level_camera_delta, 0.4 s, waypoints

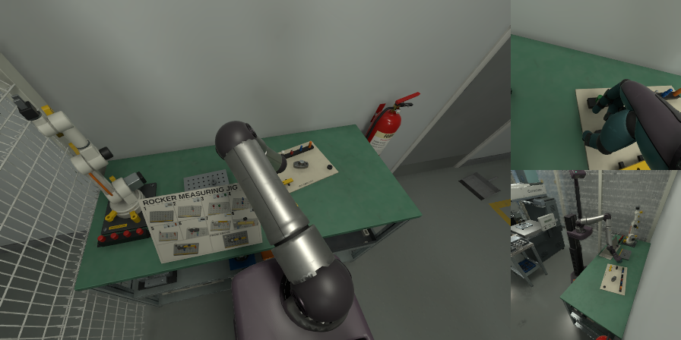R 26 842 647, -29 96 4, 13 0 99, 19, tips 15 23 124, 16 70 125, 6 43 74, -9 40 66, -21 39 59. Base. Head -11 53. Camera 927, 0 80 60, 100 0 0

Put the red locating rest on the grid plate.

R614500563508557520501t500499500i500501500m500500500r499500500l500500500 B500500500
